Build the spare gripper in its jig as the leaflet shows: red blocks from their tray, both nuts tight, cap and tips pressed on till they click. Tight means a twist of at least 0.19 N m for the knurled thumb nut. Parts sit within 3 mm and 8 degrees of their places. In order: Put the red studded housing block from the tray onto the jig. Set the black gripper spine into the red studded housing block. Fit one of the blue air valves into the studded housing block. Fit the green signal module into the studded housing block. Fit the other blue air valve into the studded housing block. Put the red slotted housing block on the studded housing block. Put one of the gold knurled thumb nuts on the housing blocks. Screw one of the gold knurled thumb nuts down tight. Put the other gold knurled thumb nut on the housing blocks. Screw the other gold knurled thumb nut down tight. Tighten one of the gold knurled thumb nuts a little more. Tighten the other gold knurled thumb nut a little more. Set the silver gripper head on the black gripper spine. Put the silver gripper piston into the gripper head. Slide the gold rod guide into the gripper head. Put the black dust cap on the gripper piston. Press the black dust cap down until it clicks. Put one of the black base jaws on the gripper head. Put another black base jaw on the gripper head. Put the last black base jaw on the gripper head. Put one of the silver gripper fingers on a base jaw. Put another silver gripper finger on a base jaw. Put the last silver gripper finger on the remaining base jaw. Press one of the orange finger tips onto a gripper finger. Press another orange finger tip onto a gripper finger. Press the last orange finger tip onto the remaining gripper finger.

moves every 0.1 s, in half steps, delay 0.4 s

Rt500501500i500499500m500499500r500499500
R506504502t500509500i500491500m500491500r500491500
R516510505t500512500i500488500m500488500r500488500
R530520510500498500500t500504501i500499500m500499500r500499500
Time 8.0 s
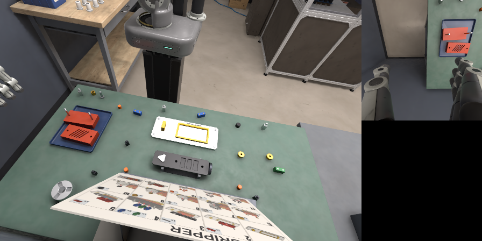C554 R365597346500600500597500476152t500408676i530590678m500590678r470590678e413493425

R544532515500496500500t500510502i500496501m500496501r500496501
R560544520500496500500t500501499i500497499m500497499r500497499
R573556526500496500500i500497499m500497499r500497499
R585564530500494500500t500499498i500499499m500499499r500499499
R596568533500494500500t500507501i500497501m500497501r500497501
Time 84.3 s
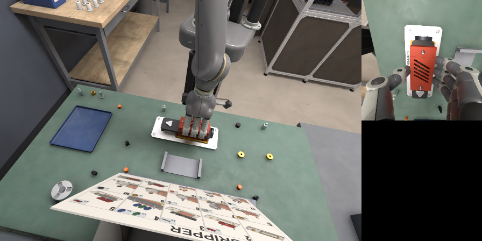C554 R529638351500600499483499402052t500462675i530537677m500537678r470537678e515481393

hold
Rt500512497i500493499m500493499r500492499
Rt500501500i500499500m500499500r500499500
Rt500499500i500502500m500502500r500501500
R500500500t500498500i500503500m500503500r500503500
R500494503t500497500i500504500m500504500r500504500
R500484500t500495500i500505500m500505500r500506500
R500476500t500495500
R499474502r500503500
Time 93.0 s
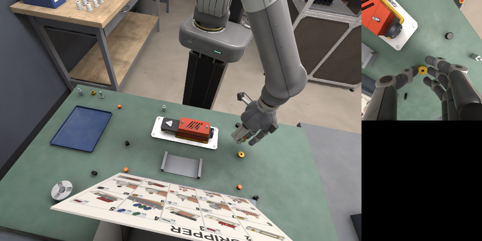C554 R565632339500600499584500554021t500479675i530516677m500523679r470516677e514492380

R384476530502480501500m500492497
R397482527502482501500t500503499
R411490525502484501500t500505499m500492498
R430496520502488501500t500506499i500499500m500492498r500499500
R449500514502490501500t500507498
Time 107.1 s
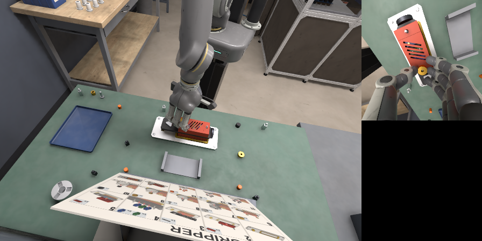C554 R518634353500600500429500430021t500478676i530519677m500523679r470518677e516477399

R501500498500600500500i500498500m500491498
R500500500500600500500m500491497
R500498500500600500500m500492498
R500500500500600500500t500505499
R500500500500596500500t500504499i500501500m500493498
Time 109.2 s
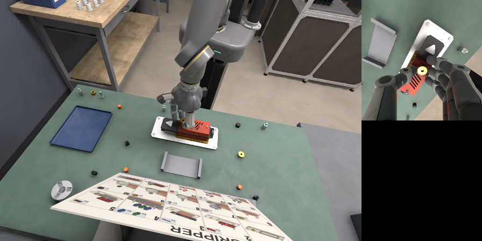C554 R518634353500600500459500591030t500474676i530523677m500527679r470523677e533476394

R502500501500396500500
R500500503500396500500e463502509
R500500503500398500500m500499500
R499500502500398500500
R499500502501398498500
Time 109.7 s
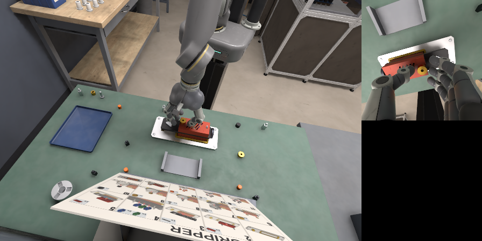C554 R518633353500600500402500519034t500471676i530527678m500528678r470527678e525476396

R499500502501398498500
R497500500500398500500
R499500502500398500500
R499500502500398500500e460508510
R497500500500396500500
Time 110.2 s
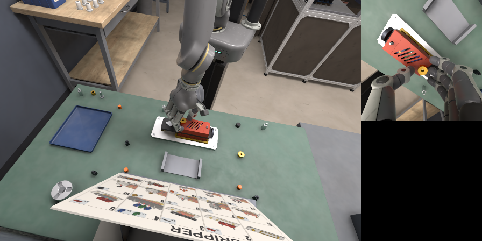C554 R518633353500600500423500436033t500471676i530527678m500527678r470527678e516477399

R497500500500398500500
R498500499500398500500
R500500500503396500500
R498500499500396500500
R498500499500398500500
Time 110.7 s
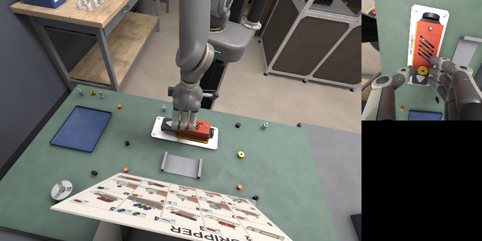C554 R517633353500600500522500402033t500471676i530527678m500527678r470527678e507478402

R500500500500398500500
R500500497500398500500
R498502499500398500500e463520509
R500500497500396500500
R501500498500396500500
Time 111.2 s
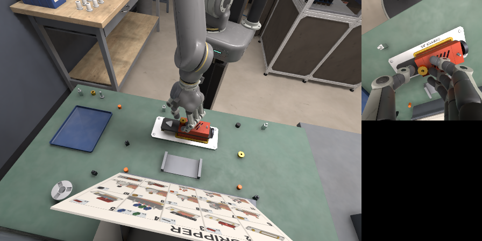C554 R517633353500600500590500456033t500471676i530527678m500527678r470527678e497482404

R501500498500402500500
R501500498500412500500
R500500500500436500500
R502500501500470500500
R500500500
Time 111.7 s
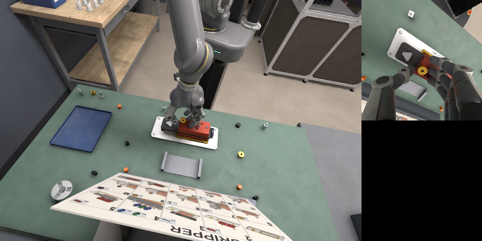C554 R517633353500600500581500559033t500471676i530527678m500527678r470527678e489486406

R500500500500500500500
hold
hold
hold
hold
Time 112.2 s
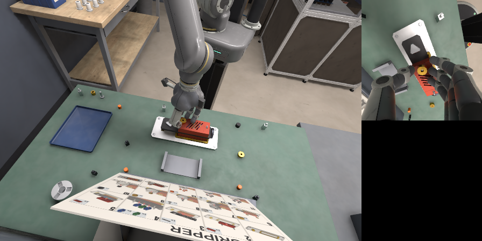C554 R517633353500600500560500580033t500471676i530527678m500527678r470527678e487487407

Rt500506500i500494500m500495500r500494500
hold
R500498500i500494500m500495500r500494500
Rt500501500i500499500m500499500r500499500
Rt500503499i500499499m500498499r500499499
Rt500508497i500497498m500495498r500497498
Rt500512495i500494497m500493497r500494497
Ri500495498r500495498
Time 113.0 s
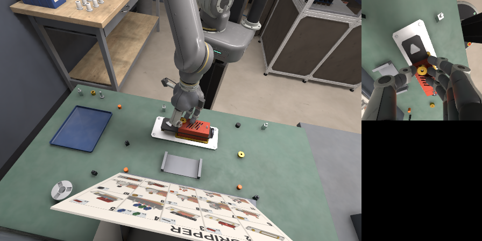C554 R517633353500600500560500580024t500476676i530521678m500523679r470521678e487487407

R500500500500514500500t500511496i500495499m500491497r500496499
R499498502500546500500
R499498502500574500500t500509497e515490496
R500498503500592500500m500489497r500499500
R500498503500600500500
R500498503500602500500
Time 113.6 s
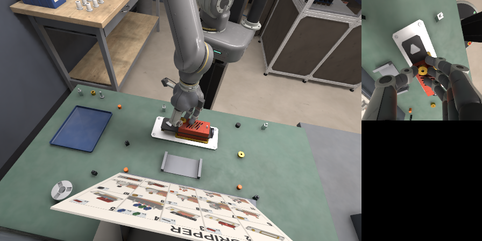C554 R517633353500600500567500574020t500480674i530515676m500524678r470515676e488487407

R500500503500602500500
R502500501500602500500t500508498e529488492
R502498501502602501500t500507498r500500501
R502498501502602501500m500490498
R502500501500602500500i500500501
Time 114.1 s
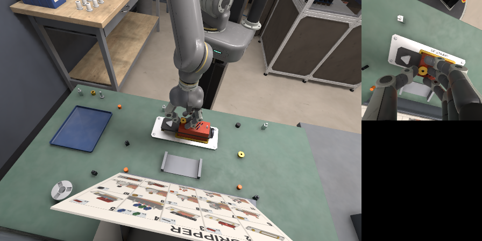C554 R517633353500600500600500492020t500480675i530514676m500524678r470514676e495483405

R502498501500602500500t500506498i500501501
R502500501500602500500t500505498m500492498
R500500500499602502500t500504499i500501501r500501501
R500498500500602500500t500503499i500502501m500493498r500502501e529492495
R500500500500602500500
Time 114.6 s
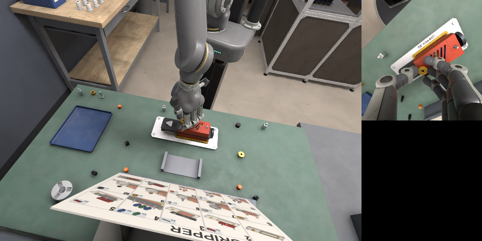C554 R517633353500600500540500408021t500480675i530514676m500524679r470514676e504479402

R500500500500602500500t500502499i500502500
R503500500500602500500m500494498r500502500
R501500498500602500500
R501498498500602500500m500493498r500501500
R500498500500604500500t500504499i500499500r500499500e528496493
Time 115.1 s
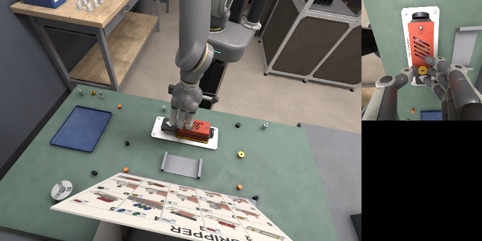C554 R518633353500600500446500416021t500479675i530516677m500523679r470516677e514477400

R500500500500602500500t500506499m500492498
R498500499500602500500
R500500497500602503500t500506498i500499500
R500500497500602503500m500494498
R498500499500602500500t500504498i500501500e526500495
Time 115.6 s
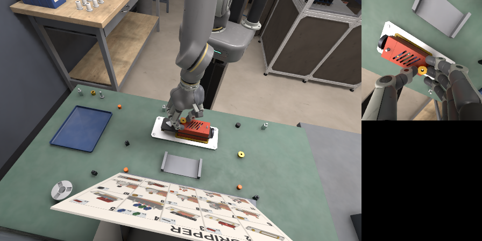C554 R518633353501600500400501499021t500478676i530517677m500522678r470517677e522476397

R498500499500598500500t500503499m500494498r500501500
R497500500500586500500t500502499
R500500500500564500500
R500500500500530500500t500504499
Rt500505499i500499500m500493498r500499500
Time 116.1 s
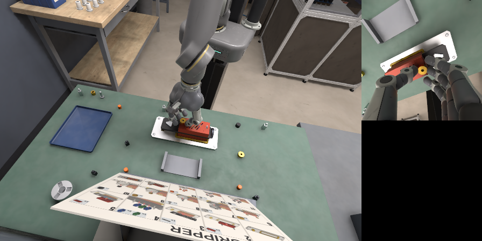C554 R518633353500600500436500577021t500479676i530516677m500523679r470516677e531476395

R500498500500500500500
hold
Rt500503499m500496499
R499500502500504500500t500500499i500501500m500499500r500501500
R499500502500506500500t500498500i500502500m500501500r500502500
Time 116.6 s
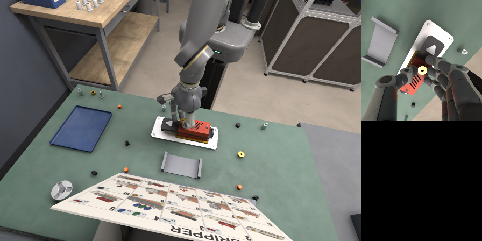C554 R518633353500600500470500595021t500479676i530516677m500523679r470516677e533476394

R500500500502506501500t500497500i500504500m500503500r500504500
R500500500502490501500t500496500i500505500m500504500r500505500
R500500500500456500500t500494500i500508500m500506499r500508500
R500500500498426499500i500507501m500502500r500507501
R500500503500408500500m500501500
R502500501500400500500i500503501m500499500r500503501e466498509
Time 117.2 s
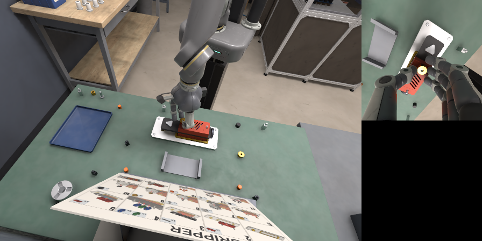C554 R518633353500600501469499595027t500476676i530519677m500526679r470519677e534476394

R502500501500398500500r500502500
R499500502500398500500
R500500503500398500500
R500500503501398498500
R499500502501398498500
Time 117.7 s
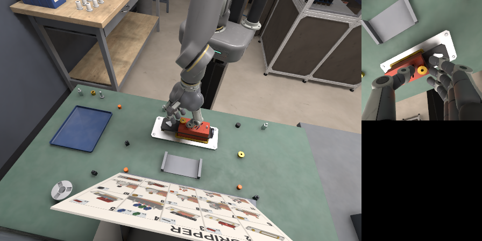C554 R518633353500600500412500548034t500471676i530526678m500528679r470526678e526476396

R499500502500398500500e462504511
R499500502500398500500
R499498502500398500500
R498498499501396498500
R499500502501396498500
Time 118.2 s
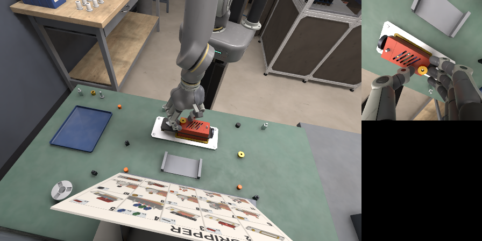C554 R518633353499600500417500444034t500471676i530527678m500528678r470527678e517476399

R497502500500398500500
R499500502500398500500
R500500500500398500500
R498500499500398500500
R498500499500396500500
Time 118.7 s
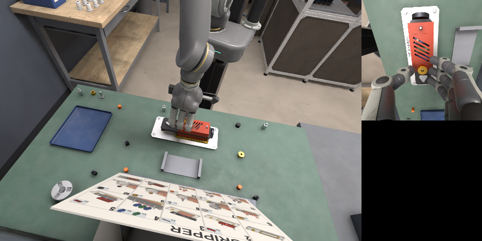C554 R517633354500600500492500400034t500471676i530527678m500528678r470527678e508478401

R498500499500396500500e457516510
R498500499500398500500
R497500498500398500500
R501500498502398501500
R501500498502398501500
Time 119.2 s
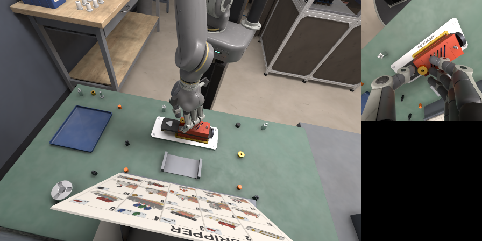C554 R517633353500600500585500447034t500471676i530527678m500528678r470527678e498481404

R501500498500398500500
R500500500500402500500
R500500500500412500500
R501500498500434500500
R501500498500468500500e486510502
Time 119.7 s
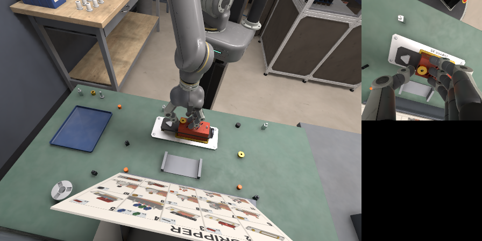C554 R517633353500600500595500532034t500471676i530527678m500528678r470527678e490485406

hold
hold
hold
hold
hold
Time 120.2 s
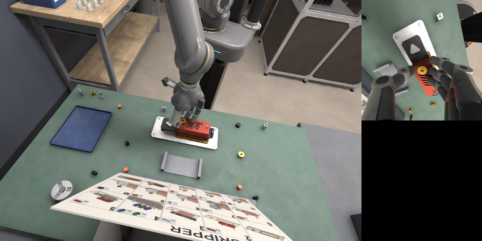C554 R517633353500600500561500580034t500471676i530527678m500528678r470527678e486488407

hold
Rt500505500i500495500m500494500r500495500
hold
R500502500t500505500i500495500m500494500r500495500
Rt500505500i500495500m500498500r500495500
R500500500t500501500i500499500m500498499r500499500
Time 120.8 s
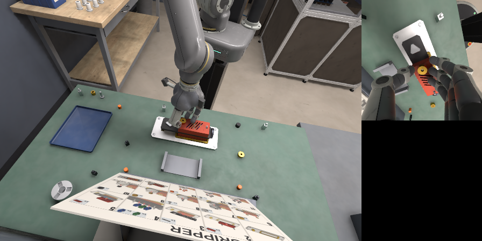C554 R517633353500600500561500579029t500472676i530525678m500525679r470525678e486488407

Rt500504498i500498499m500496498r500499499
Rt500509496i500497498m500493497r500497498
Rt500511496i500495498m500492498r500496498
R500500500500514500500t500511496i500495499m500491498r500495499
R499498502500546500500
R500498503500574500500m500489497r500497500
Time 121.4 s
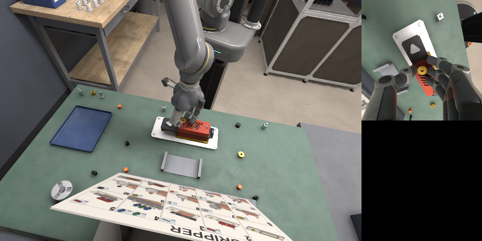C554 R517633353500600500561500579021t500478675i530519677m500523678r470520677e486488407

R500500503500592500500i500498500
R500500503500600500500t500509497
R500500503500602500500t500508498i500499500
R500500503500602500500t500507498
R500498503500602500500i500501500m500490497r500501500
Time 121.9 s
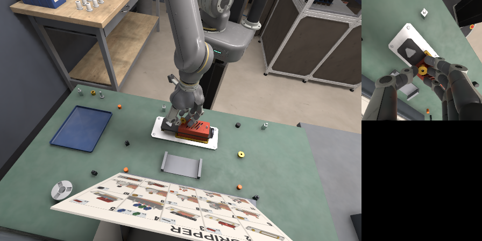C554 R517633353500600500595500530020t500480675i530514676m500523679r470515676e490485406

R500500503500602500500t500506499m500491498e526488495
R502500501500602500500t500505499i500502501m500492498r500502501
R502500501500602500500m500491498
R502500501500604500500t500504499i500502501m500492498r500502501
R502500501500604500500t500503499m500493498
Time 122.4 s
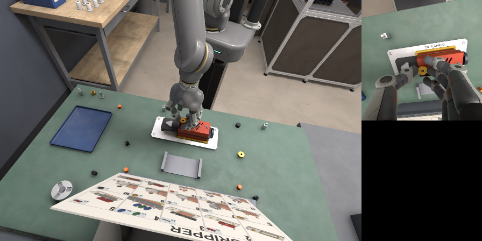C554 R517633353500600500584500446020t500479675i530514676m500523679r470515676e498481404

R500500500500602500500t500502499i500502500r500502500
R502500501500602500500t500501499
R502500501500602500500i500502500m500494498
R500500500500602500500t500503499i500501500m500493498e528494493
R500500500500602500500t500505499i500499500m500492498r500499500
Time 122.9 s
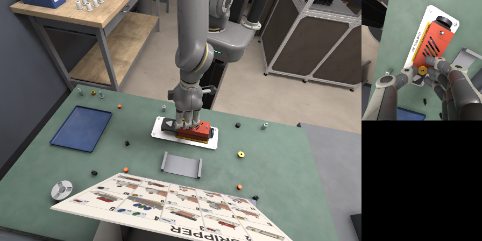C554 R517633353500600500491500400021t500479676i530517677m500523679r470518677e508478401

R500500500500602500500t500507498i500498500m500491498r500498500
R501500498500602500500
R501500498499602502500m500491497
R500500500499602502500t500505499
R500500500500602500500t500504499m500492498e526498492
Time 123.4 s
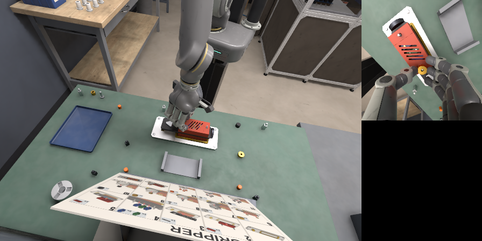C554 R518633353500600500417500444021t500479676i530517677m500523679r470518677e516477399

R498500499500600500500t500503499i500501500m500493498r500501500
R498500499500602500500
R500500500500602500500t500503499m500494498
R498500499500596500500t500503499i500501500r500501500
R498500499502586501500
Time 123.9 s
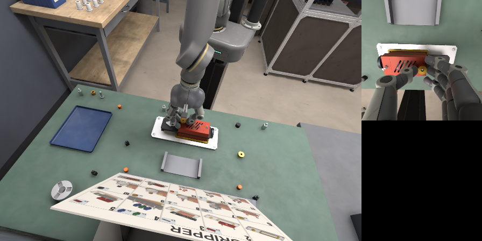C554 R518633353500600500412500547021t500478676i530516677m500522679r470517677e525476396

R500500500502564501500
R500500500500530500500t500504499m500493498
Ri500499500
R500500500500500500500t500505499
hold
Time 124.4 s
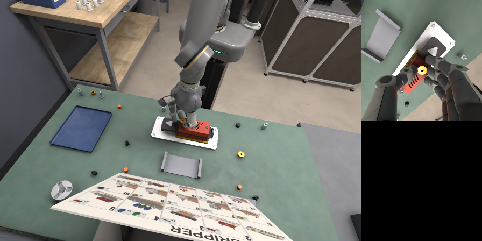C554 R518633353500600500467500594021t500478676i530517677m500522679r470518677e533476394

hold
R500500500500502500500t500502499m500496499
R500500500500506500500t500500499m500499500
R500500500500506500500t500498500i500502500m500501500r500502500
R500500500500500500500t500497500i500503500m500503500r500503500
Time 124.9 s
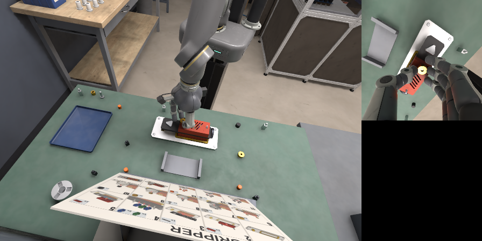C554 R517633353500600500470500595021t500478676i530516677m500522679r470518677e533476394

R500500500500470500500t500496500i500505500m500504499r500505500e486500505
R500500500500436500500t500494500i500508500m500505499r500506500
R499500502500414500500i500508501m500503499r500506501
R502500501500402500500
R502500501500398500500r500503501
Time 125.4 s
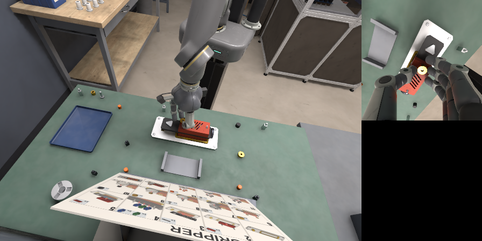C554 R518633353500600500464500593026t500476676i530519677m500525679r470520677e532476394

R500500503500398500500m500499500e463500509
R500500503500398500500i500501500
R499500502500398500500
R499500502501398498500
R499500502501396498500
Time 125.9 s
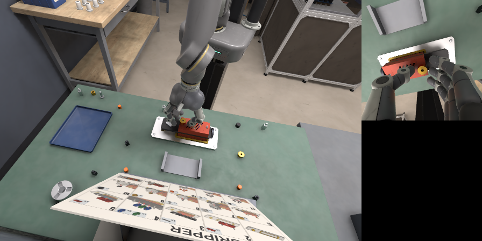C554 R518633353499600500402499518034t500471676i530526678m500528678r470527678e525476397

R499500502500396500500
R499500502500398500500
R499500502500398500500
R497500500501398498500e459508511
R499500502501398498500
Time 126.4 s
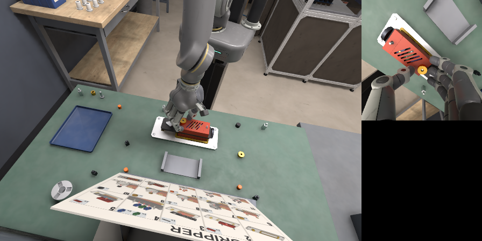C554 R518633353500600500424500435033t500471676i530527678m500527678r470527678e516477399

R498500499500398500500
R500500500500396500500
R500500500500396500500
R497500500500398500500e460514510
R498500499500398500500
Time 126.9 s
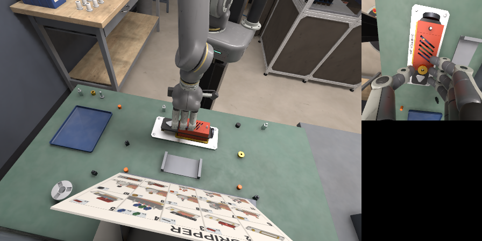C554 R517633353500600500513500401033t500471676i530527678m500527678r470527678e507479402

R498500499500398500500
R500500497500396500500
R500500497500396500500
R498500499500398500500
R500500500500398500500
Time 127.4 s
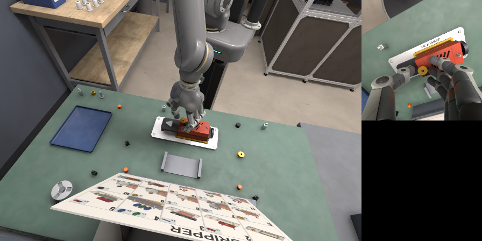C554 R517633353500600500590500457033t500471676i530527678m500527678r470527678e497482404

R501500498500398500500
R501500498500408500500e472518504
R500500500502424501500
R500500500500456500500
R501500498500486500500
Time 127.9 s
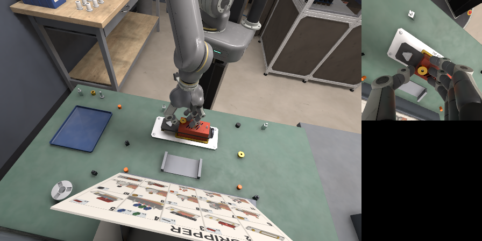C554 R517633353500600500585500552033t500471676i530527678m500527678r470527678e489486407

hold
hold
hold
hold
hold
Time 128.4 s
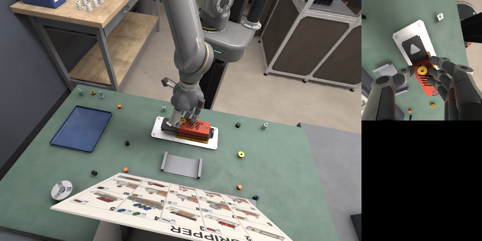C554 R517633353500600500561500579033t500471676i530527678m500527678r470527678e486488407

Rt500505500i500495500m500495500r500495500
hold
Rt500505500i500495500m500495500r500495500
Rt500505500i500495500m500499500r500495500
Rt500502499i500499499m500498499r500499499
Rt500505498i500498499m500496499r500498499
Rt500509496i500497498m500494498r500497498
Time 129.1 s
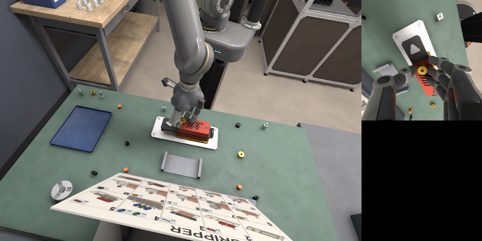C554 R517633353500600500561500579025t500475676i530523678m500524678r470523678e486488407

Rt500511496i500495499m500492498r500496499
R500500500500516500500i500496499r500496499
R500500500500548500500i500496499m500491497r500496499
R502500501500576500500t500509497m500490497
R500500503500592500500m500489497e522486497
R502498501500600500500
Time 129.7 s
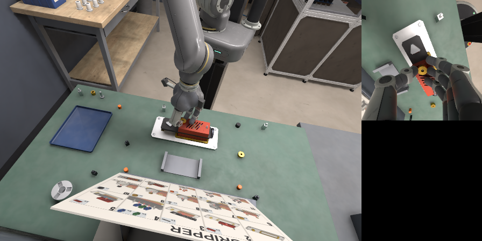C554 R517633353500600500565500576020t500480674i530517676m500523678r470517676e486488407

R500498503500602500500
R502500501499602502500e528486493
R502500501500602500500
R502500501500602500500t500507498
R502500501500602500500m500490497r500500501
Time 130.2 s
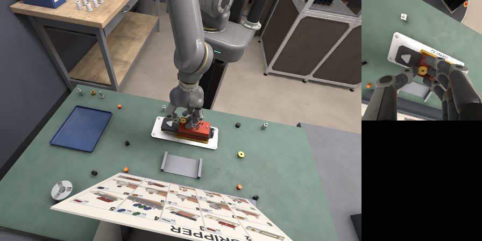C554 R517633353500600500600500500020t500480674i530515676m500523678r470515676e493484405

R502500501500600500500i500500501
R500500500500602500500
R500500500500602500500t500507498
R502500501500602500500t500506499m500491498
R500500500500602500500t500505499i500501500r500501500
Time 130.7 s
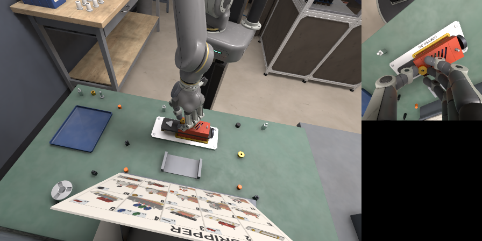C554 R517633353500600500556500417020t500480675i530515676m500523678r470515676e501480403

R500500500500602500500t500504499m500492498
R500500500500600500500t500503499i500502500r500502500
R500500500500600500500t500502499m500493498e528494493
R500500500500602500500t500501500i500502501r500502501
R500500500500602500500
